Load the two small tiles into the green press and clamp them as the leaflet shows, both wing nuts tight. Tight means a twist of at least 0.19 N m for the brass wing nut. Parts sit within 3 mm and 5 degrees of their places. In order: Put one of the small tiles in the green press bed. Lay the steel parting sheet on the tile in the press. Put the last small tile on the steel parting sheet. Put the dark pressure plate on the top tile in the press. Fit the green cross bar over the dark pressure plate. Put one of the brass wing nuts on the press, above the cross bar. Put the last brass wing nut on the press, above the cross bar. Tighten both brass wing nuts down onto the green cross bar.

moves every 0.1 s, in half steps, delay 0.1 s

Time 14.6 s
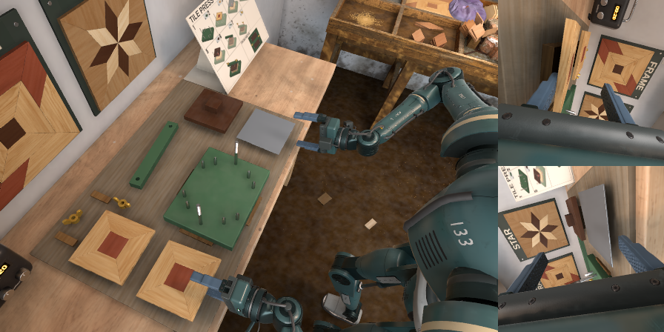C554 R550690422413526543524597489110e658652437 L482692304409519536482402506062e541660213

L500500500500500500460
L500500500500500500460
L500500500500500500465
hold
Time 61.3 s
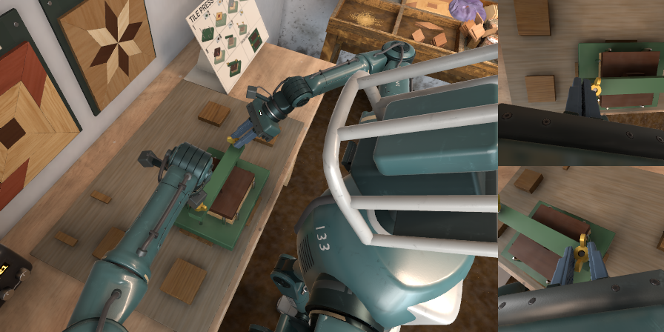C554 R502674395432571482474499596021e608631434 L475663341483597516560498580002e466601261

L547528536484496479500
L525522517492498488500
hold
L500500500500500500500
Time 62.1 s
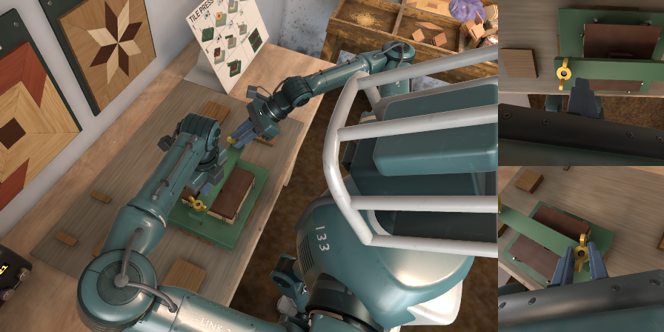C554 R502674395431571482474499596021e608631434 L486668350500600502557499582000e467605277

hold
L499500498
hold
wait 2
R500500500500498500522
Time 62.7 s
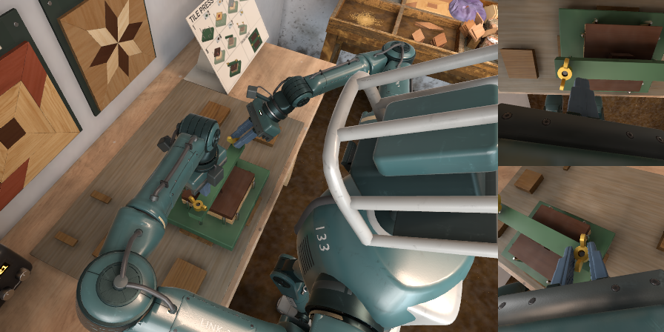C554 R502674395432571482474499596021e608631434 L486668350500600502557499582000e467605277

hold
R500500500500500500500
hold
hold
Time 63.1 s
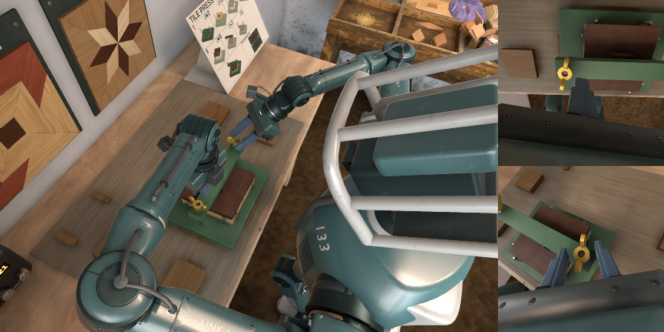C554 R502674395432571481473499596043e608631434 L486668350500600502557499582000e467605277

hold
R500492500
R500476500
R501462502499502494491
R501458506501508482500
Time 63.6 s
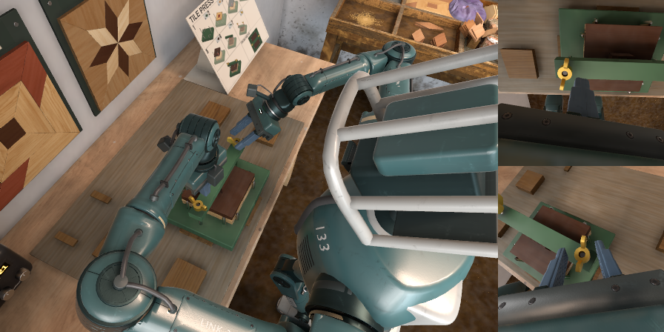C554 R502672395432571481473499596043e608631434 L486668350500600502557499582000e467605277

R501468513503514468483
R503486516506518454500e420474516
R505500520506522445491e404468515
R505504520507524442500e398466508
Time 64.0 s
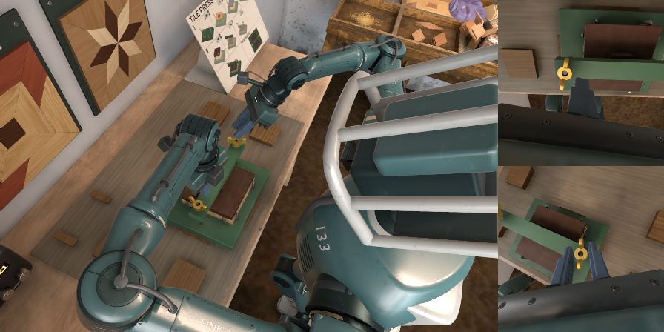C554 R502666397447584488482503598023e598628437 L486668350500600502557499582000e467605277

R506506519507526442492e399466499
R508506518509524441500
R507508516507520451492
R504510509504512470500
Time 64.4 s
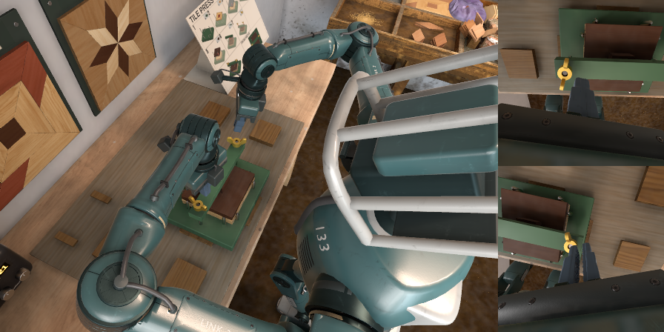C554 R504667401490600499503501600003e573620437 L486668350500600502557499582000e467605277

R504510505502506486500
hold
hold
hold
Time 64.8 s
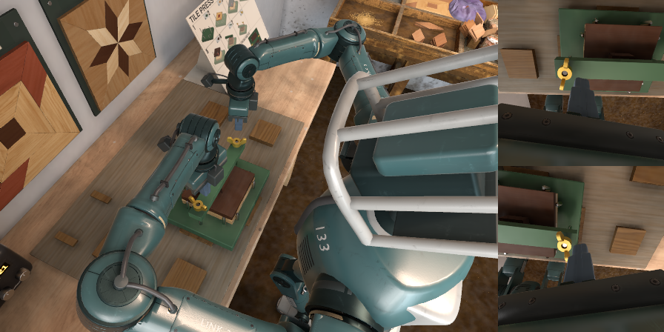C554 R504668402500600501508499600000e571620436 L486668350500600502557499582000e467605277

R497518499 L498516501
R499532498500498500500 L499530498497500499500
R520526487 L514526476
R542508472 L521510453
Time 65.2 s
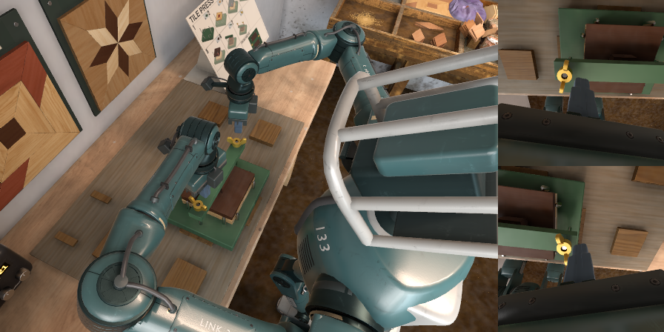C554 R504672402500600501507499600000e571622437 L486672349500600500557500582000e466607276

R534500450500500500500 L503500439e491488445
R507498438 L472498442
R470500443 L444500464
R445502461 L433502493
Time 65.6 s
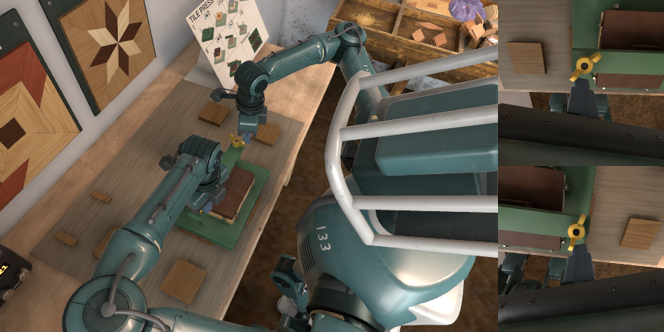C554 R510673393500600501507499600000e570621436 L486672339500600501557499582000e465605268

R437502496e447494484 L443502530
R440500527e472494491 L462500557
R463500554e503500501 L496500565
R494500566e531504510 L529500559
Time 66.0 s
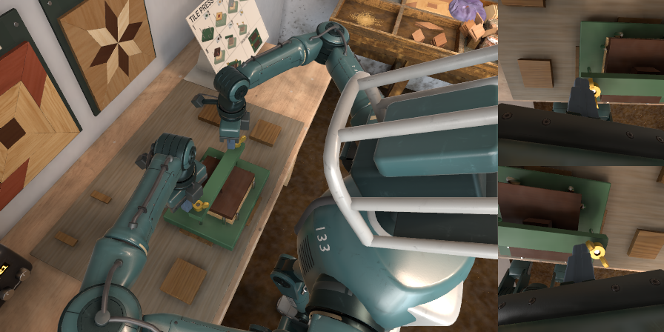C554 R498673390501600501507499600000e559620433 L475672343500600500557499582000e464608269

R529500559 L556500536
R554500542 L567500507
R565502504 L557500470e501486487
R561500470 L539500445e495484459
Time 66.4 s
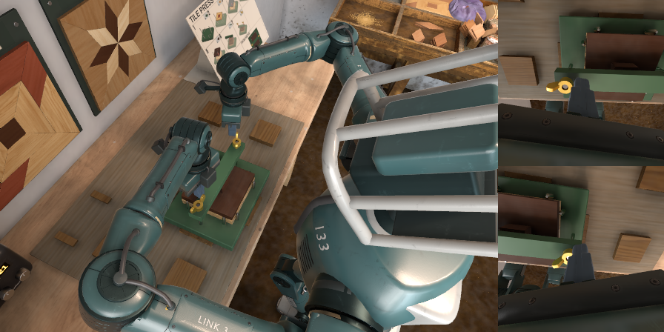C554 R503673402500600500507500600000e571621437 L485672350500600500557500582000e466607277

R537500446 L505500434e489492441
R506500436 L471500441e487500438
R471500441 L444502464
R446500458 L433502493
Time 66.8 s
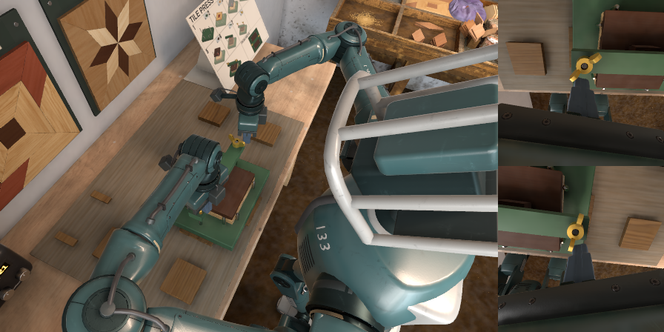C554 R510673393500600501507499600000e570621436 L486672339500600501557499582000e465606268

R434500495 L442502528
R438502528 L462500557
R464502556 L497500567e513500562
R494502566 L530500561e516494561
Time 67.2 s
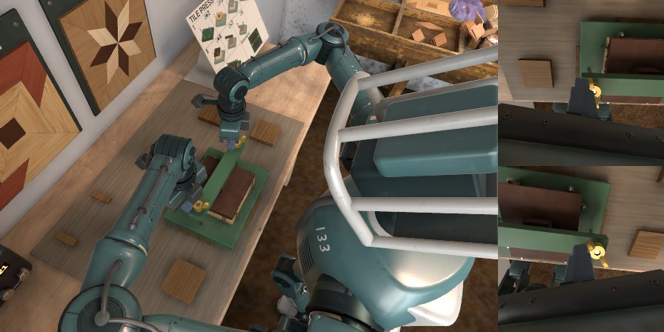C554 R498673390501600501507499600000e559620433 L475672343501600500557499582000e464609269

R529500559 L555500535
R553500540 L566500506
R565500504 L558500472
R562500472e540496506 L539500445
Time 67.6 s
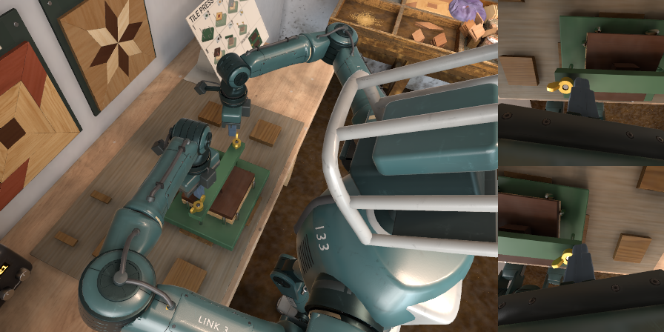C554 R502673402500600500507500600000e568622436 L484673350500600500557500582000e466607278

R537500446 L505500434e489492441
R505500434 L470500439e489496437
R471500441 L444500464e490504454
R447500460 L433502493e494510481
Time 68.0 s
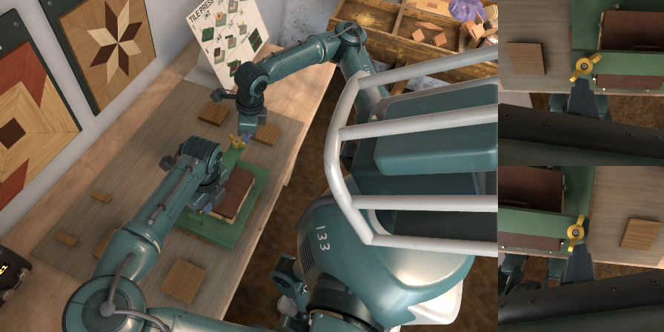C554 R509673393500600501507499600000e570621436 L486673339500600501557499582000e465606268

R437500496 L441502531
R440502527 L461502555
R463502554 L497500567
R494502566 L531500560
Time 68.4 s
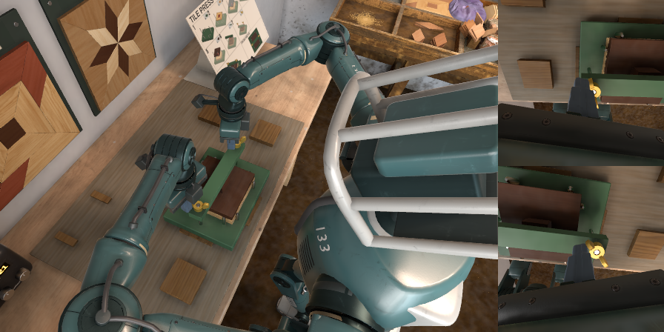C554 R498673391501600501507499600000e559620433 L475673343500600500557499582000e464608269

R529500559 L556500536e514492540
R553500540 L567500507e509484516
R563500505 L557500470e501486487
R562500472 L539500445e492490458
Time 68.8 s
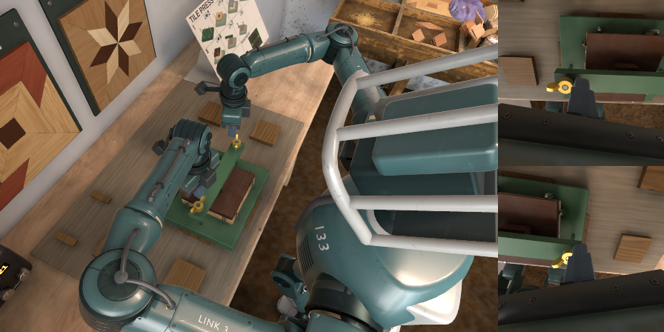C554 R502674402500600500507500600000e568622436 L484673351500600500557500582000e467607278

R537500446 L503500433e487494438
R505500434 L470500439
R471500441 L444502464
R447500460 L434502495
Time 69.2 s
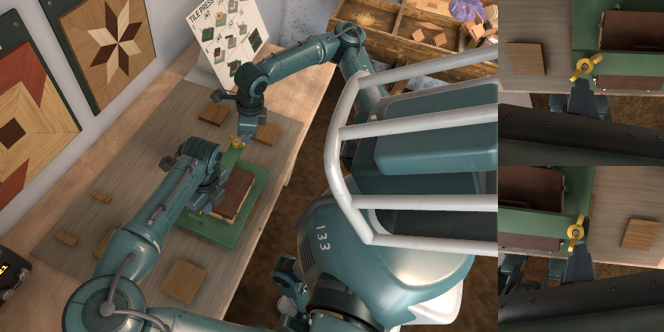C554 R509674393500600501507499600000e570621436 L486673339500600501557499582000e465606268

R435500496e447492484 L441500531
R438502528e469494490 L462500557
R463500554 L497502567
R494502566 L531502560
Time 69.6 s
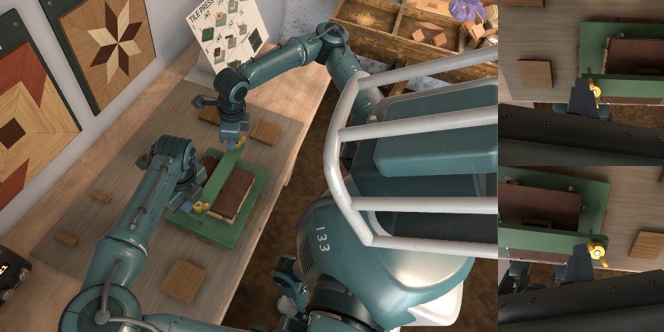C554 R498674391501600501507499600000e559620433 L475673343501600500557499582000e464609270

R529500559 L557500534e514492540
R550502543 L567500507e511484519
R540500521 L553500487e504486498
R518500505 L532502475e498492486
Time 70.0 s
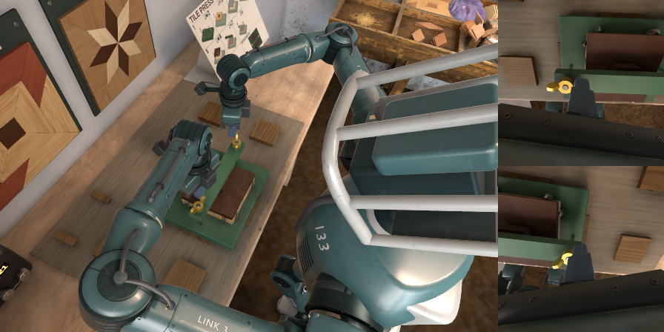C554 R501674402500600500507500600000e568622436 L484673351500600500557500582000e466608278

L515502465
L504502461
L499500468
L495500474
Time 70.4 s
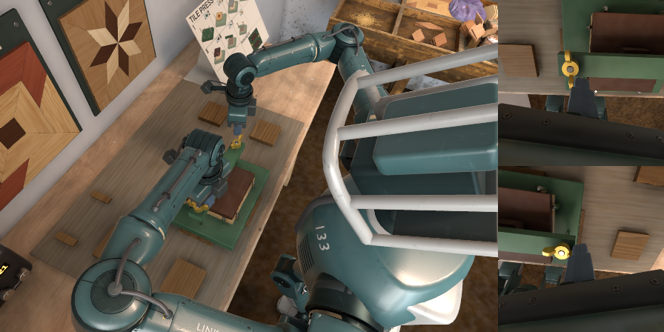C554 R504674403500600501507499600000e570622437 L488674345500600502557499582000e465606273

R501498497 L494500476
L492500477
hold
hold
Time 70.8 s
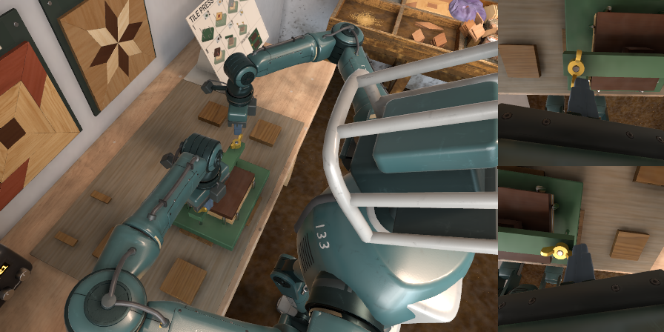C554 R504674403500600500507500600000e571622437 L487674343501600503558497582000e465607271

hold
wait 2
R499496494
hold
hold
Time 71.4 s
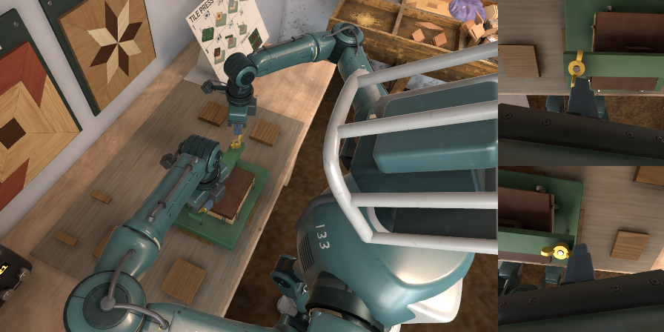C554 R504674403500600500507499600000e570622437 L487674343501600503558497582000e465607270

hold
R512498488 L499500487
R525500482 L505496496495498502510
R529500472 L504472498497498503507
R526500469 L492446497501500508516
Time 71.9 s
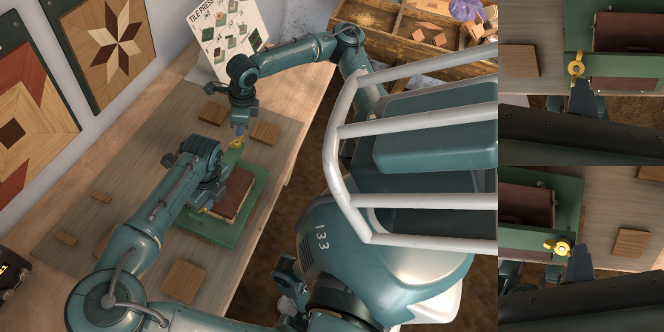C554 R507674401500600501507499600000e572622437 L488673344500600503557498582001e465606272

R516500473 L455444487513502525500e509460461
R504500479 L427466480526504539522e506466434
R499500483 L414480479533504544500e502480420
R499500487 L412480480534504546518
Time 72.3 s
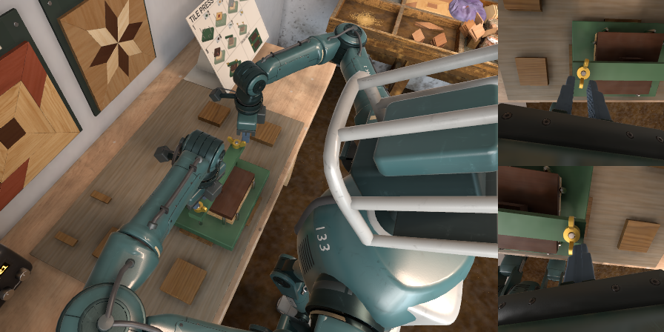C554 R509674396500600501507499600000e571622437 L478664341481597516559499581029e466600260

R500500491 L413480477534504546500
L418480478534504546512
L432482480528504538500
L450486485521502528500
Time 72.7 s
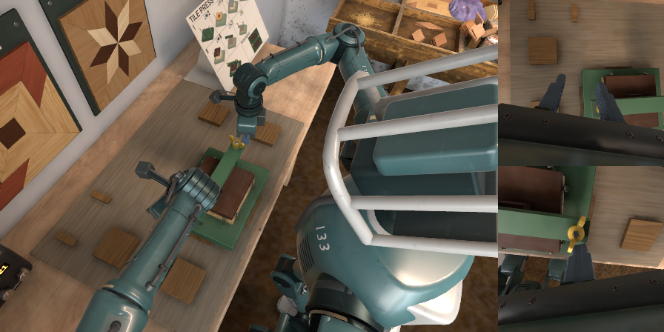C554 R509674395500600501507499600000e571622437 L462661337455582536561499579050e466601247

L471492493512500517500
L490496498
hold
hold
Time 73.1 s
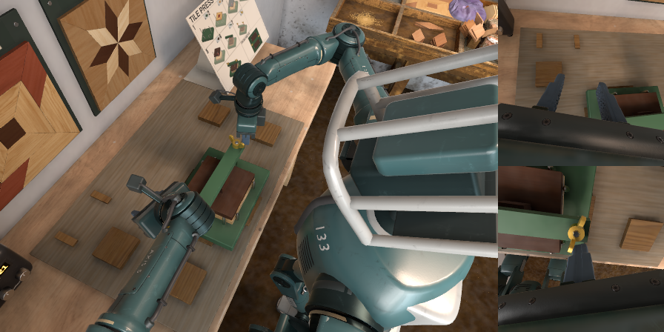C554 R509674395500600501507499600000e571622437 L455659335445571544562499578050e466603240

R495498478
R493498464497498499500 L500500500
R493498466
hold
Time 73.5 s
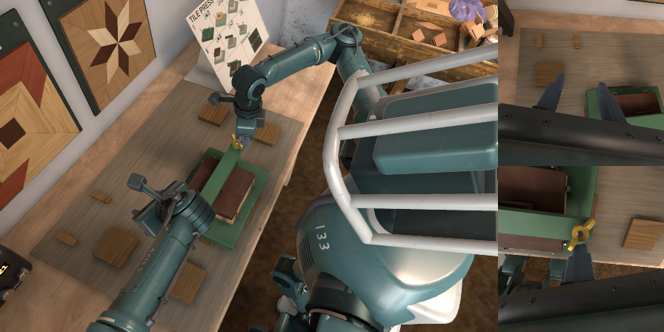C554 R509674393501600501507499600000e569622436 L455659336445571544562500578050e466603241

hold
hold
R486496482497498503500e489490496
R479496483
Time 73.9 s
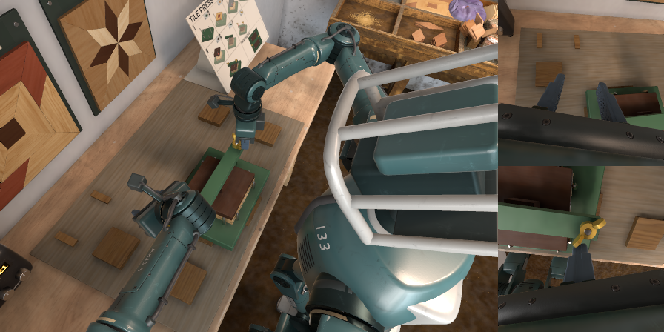C554 R509674390501600501507499600000e567622436 L456659336445571544562499578050e466603241

R477496484496498506500
hold
hold
R484490490
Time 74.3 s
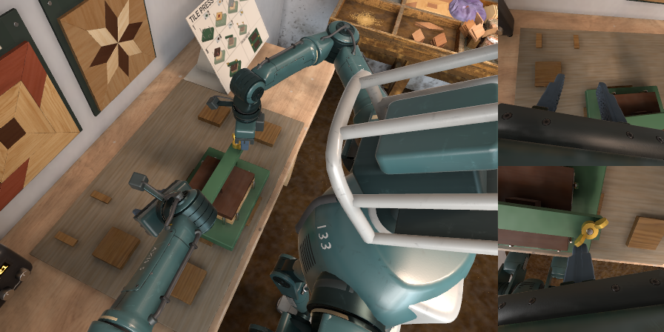C554 R509674390502600501506499600000e566620435 L456658336445571544562500578050e466603241

R488480497494500511510
R484460507496500520508
R479444522500502529518
R482456543504504538500
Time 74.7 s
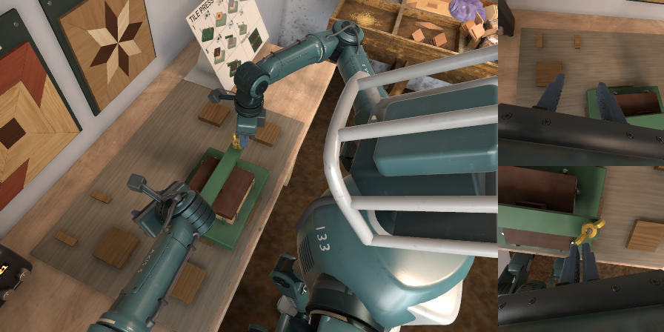C554 R507669391494600499506501600006e569620436 L455658335445571544562499578050e466603240

R483474560504506549522
R484484566504506553500
R482484567505508555517
R481482565505508555500
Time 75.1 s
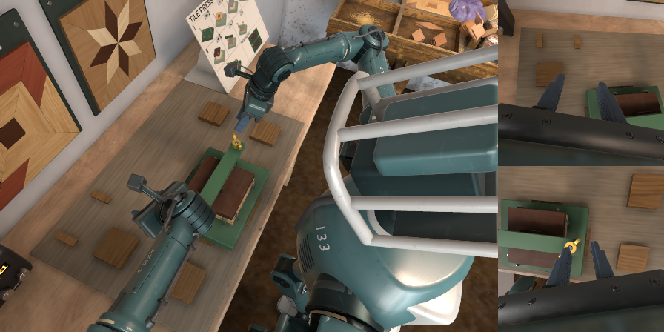C554 R504663403461592504511501599035e587623438 L455659335445571544562499578050e466603240

R483480565504506553511
R490482555504506544500
R492486541503504531500
R494492520501502517500
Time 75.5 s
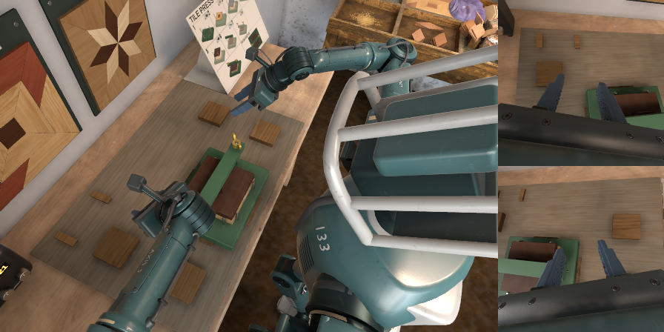C554 R501659416432573509515502599050e607629435 L455659335445571544562499578050e466603241

R497496508501502506500
hold
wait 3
R501502502
R500502504
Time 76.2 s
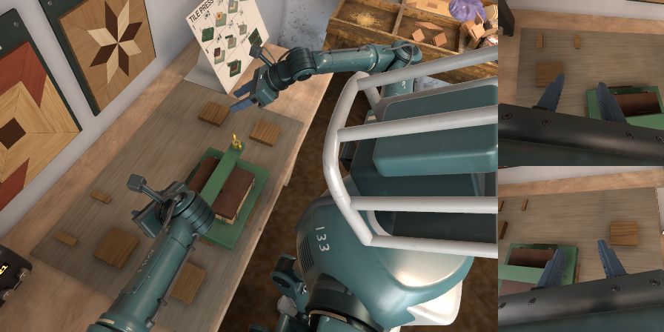C554 R500659418428569510516502599050e611630433 L455659335445571544562499578050e466603241

hold
hold
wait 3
R500502500
hold
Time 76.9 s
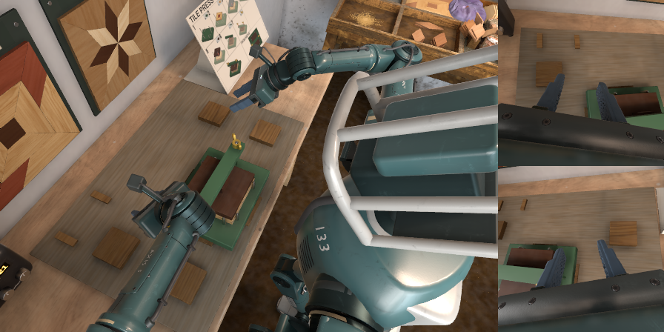C554 R500659418429569510516502599050e611630433 L455659335445571544562499578050e466603241

hold
hold
hold
hold
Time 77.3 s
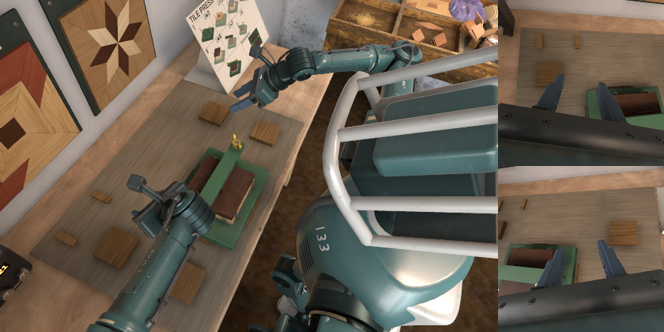C554 R500659418429569510516502599050e611630433 L455659335445571544562499578050e466603241

hold
hold
hold
hold
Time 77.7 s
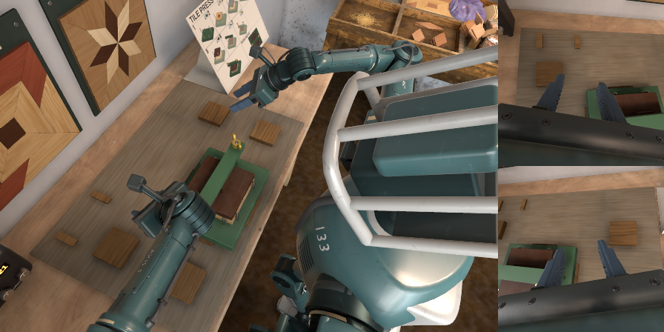C554 R500659418429569510516502599050e611630433 L455659335445571544562499578050e466603241

done
